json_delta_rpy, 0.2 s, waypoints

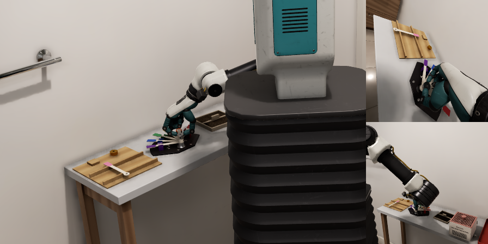R 321 -414 41, 0 0 -100, 100 2 0, 10, tips 18 29 107, 18 63 109, 7 44 67, -10 41 60, -22 41 55. Base. Camera 81 1389 840, 12 -92 -38, -99 -9 -9

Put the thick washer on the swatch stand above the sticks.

{"arm": {"position": {"x": 1.6, "y": -1.7, "z": -2.2}, "rotation": {"roll": 0.0, "pitch": 0.0, "yaw": -0.3}, "grip": 0.07, "thumb": {"thumb_x": -0.2, "thumb_y": 1.2, "thumb_z": -1.1}, "index": {"index_x": 0.6, "index_y": -3.7, "index_z": -1.4}, "middle": {"middle_x": 0.0, "middle_y": 0.0, "middle_z": 0.1}, "ring": {"ring_x": -0.1, "ring_y": 0.0, "ring_z": 0.0}, "little": {"little_x": 0.2, "little_y": 0.0, "little_z": 0.1}}}
